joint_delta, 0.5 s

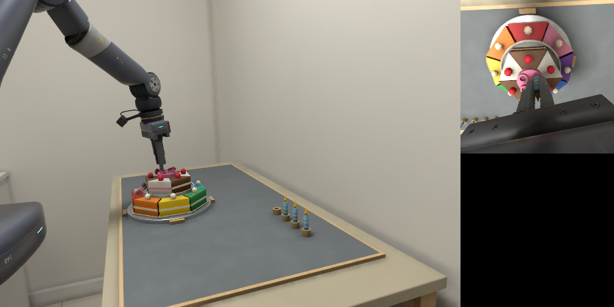R joints -50 44 79 -4 52 27, 407 392 158, 10 5 -99, -42 91 0, 11. Torso joints 548. Base. Camera 484 -577 348, 14 97 -19, 99 -15 -5

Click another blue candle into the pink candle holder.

R501499498500503499515 B500500500
